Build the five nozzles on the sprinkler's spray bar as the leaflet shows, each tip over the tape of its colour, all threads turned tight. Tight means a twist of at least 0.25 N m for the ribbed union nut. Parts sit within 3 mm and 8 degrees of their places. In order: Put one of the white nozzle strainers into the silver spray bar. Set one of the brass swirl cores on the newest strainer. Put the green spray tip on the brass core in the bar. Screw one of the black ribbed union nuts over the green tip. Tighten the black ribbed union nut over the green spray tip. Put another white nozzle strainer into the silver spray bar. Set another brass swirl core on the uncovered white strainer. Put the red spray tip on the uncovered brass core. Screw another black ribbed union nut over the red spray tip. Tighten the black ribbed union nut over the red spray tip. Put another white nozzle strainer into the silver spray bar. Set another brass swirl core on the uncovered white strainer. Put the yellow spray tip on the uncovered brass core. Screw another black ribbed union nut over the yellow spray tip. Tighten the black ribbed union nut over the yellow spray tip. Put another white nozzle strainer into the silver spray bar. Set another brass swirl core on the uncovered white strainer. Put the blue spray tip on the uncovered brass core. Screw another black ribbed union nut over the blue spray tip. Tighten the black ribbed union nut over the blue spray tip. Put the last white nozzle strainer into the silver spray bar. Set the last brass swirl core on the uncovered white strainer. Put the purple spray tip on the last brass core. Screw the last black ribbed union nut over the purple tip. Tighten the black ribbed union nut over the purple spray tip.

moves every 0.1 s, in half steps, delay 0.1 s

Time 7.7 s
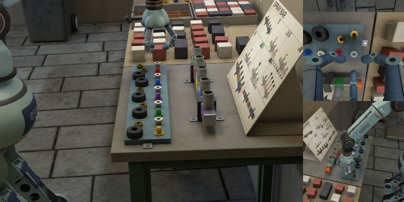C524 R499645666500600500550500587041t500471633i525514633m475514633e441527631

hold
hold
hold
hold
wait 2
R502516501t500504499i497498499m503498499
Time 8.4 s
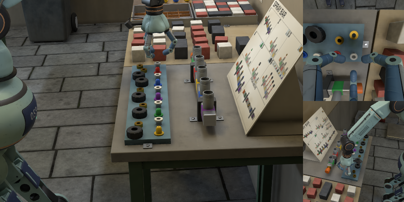C524 R499648666500600500550500587042t500471633i525514633m475514633e442528632

R501530502t500511496i488493494m512493494
R501534502t500504499i496497498m504497498
R502528501t500510496i488493493m512493493
R500524500t500499501i499500501m501500501
R500520500t500505498i492496497m508496497
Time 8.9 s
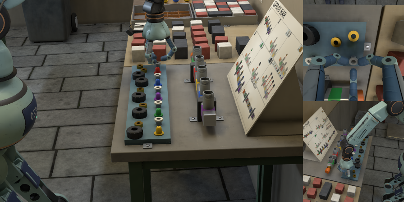C524 R499655666500600500550500587019t500481629i515508628m485508628e445532633

R500512500t500494503i507504505m493504505
R500508500
Rt500495503i510506506m490506506
Ri510506506m490505506
Ri508504506m497502502
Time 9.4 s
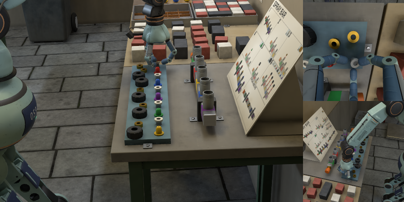C524 R499657667501600500550499587030t500476632i519511630m480512632e446533634

Ri503502503m501500500
Ri498499500m502499499
Ri497498498
hold
hold
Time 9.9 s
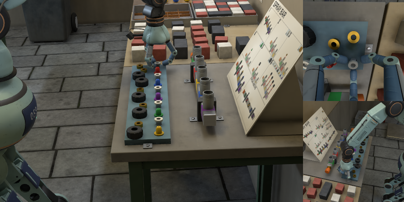C524 R499658667500600500550500587033t500476633i522512633m479512633e446534634

Rt500502500i497499500m502499500
Rt500504500i495498500m504497500
Rt500504500i495497500m504497500
Rt500504500i495497500m505497500
Rt500503500i496497500m505498500
Rt500503500i495497500m505498500
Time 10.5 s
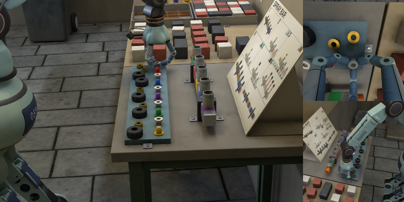C524 R499658667500600500550500587022t500481633i516509633m484509633e446534634

Rt500499499i499499499m501499499
Rt500501498i496498497m504498497
Rt500504497i494497495m506496495
Rt500505497i493496495m507496495
hold
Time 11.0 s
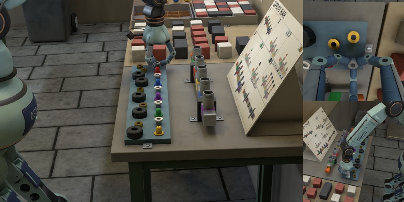C524 R499658667500600500550500587019t500481632i514508632m485508632e446534634

R500488500
R500468500i494497497
R500442500
R502418499
R512406495
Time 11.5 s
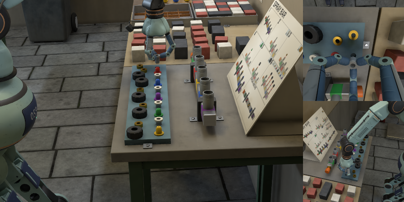C524 R500648667501600500550500587018t500481632i514508632m485508632e444530632

R522406490
R538412484499502502500
R555424477
R574448468
R586472463
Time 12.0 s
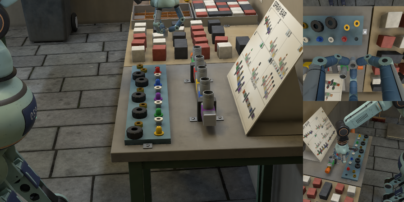C524 R510625662500600500551500586018t500482632i514508632m485508632e440523627

R588490464
R586500463
R569506470
R548510479
R524508490
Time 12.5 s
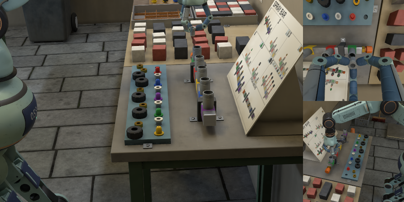C524 R531623653499600500551500586018t500482632i514508632m485508632e452536625

R507506496
hold
R500500500
hold
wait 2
R502520501
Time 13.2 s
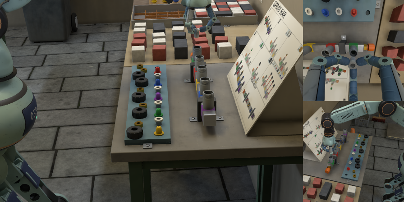C524 R533624652500600500551500586018t500482632i514508632m485508632e454539624

R501540502i495496496m506495496
R501548502
R500542500
R500534500
R500524500
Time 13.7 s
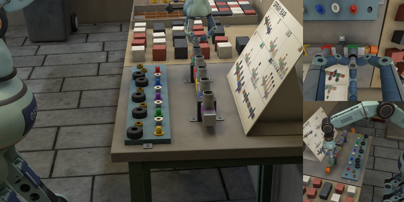C524 R533633652500600500551500586018t500481632i514507632m485507632e456542625

R500516500
R500510500
hold
hold
R500500500
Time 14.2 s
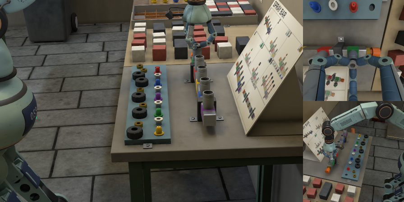C524 R533638652500600500551500586018t500481632i514507631m485507632e457543625

hold
Rt500503499i496498498m505497497
Rt500501499i499499499m502499499
Rt500499500i501500500m499500500
Rt500497500i503501500m497502500
Rt500495500i504502500m496502500
hold
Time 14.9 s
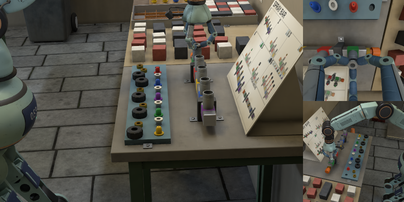C524 R533637652500600500551500586023t500479632i516508632m483508632e457543625

Rt500498500
Ri502502500m498502500
Ri502502500
hold
R500496500
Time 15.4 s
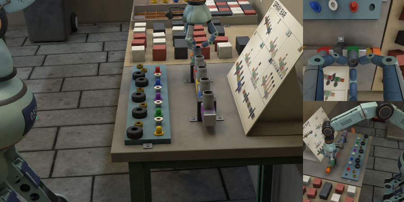C524 R533638652500600500551500586030t500476632i520511632m480511632e457543625

R498480499t500500501i501501501
R491460502m500501501
R461454511
R427462522
R406474528
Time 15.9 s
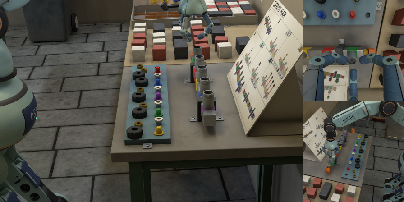C524 R528630654500600500551500586032t500476633i521512633m479512633e453538625

R397490530
R397504530
R397512530
R400526529
R407542527
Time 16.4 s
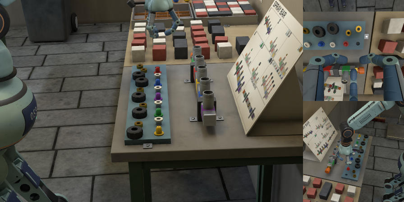C524 R500629662501600500551500586032t500476633i521512633m479512633e437521626

R425560521
R447572516
R470568510
R488552505
R496526501500500500500
